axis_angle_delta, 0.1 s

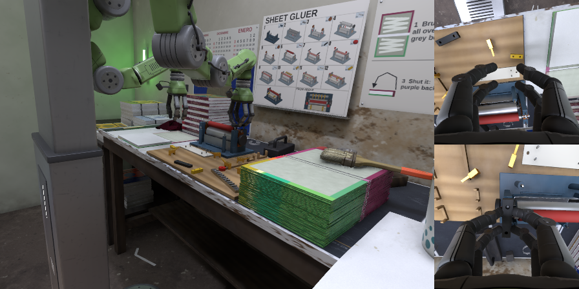R 545 18 1003, 0 1 -100, -8 100 1, 12, tips 19 -12 146, 18 16 146, -18 14 146, -18 -15 146. L 345 203 1017, 0 0 -100, 16 99 0, 32, tips 18 24 147, 18 -24 147, -18 -24 147, -18 24 146. Base. Camera -251 -766 1185, 63 74 -25, 77 -64 5

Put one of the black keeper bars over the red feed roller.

right position: 0.0 0.0 -1.1; rotation: 0.25 -0.94 0.24 0.1; gripper: 0.1; thumb: 0.0 1.3 -0.6; index: 0.0 -2.0 -0.8; middle: 0.0 -1.9 -0.9; ring: 0.0 1.8 -0.8
left position: 0.0 0.0 0.0; gripper: 3.2; thumb: 0.0 0.0 0.0; index: 0.0 0.0 0.0; middle: 0.0 0.0 0.0; ring: 0.0 0.1 0.0
base: 0.0 0.0 0.0
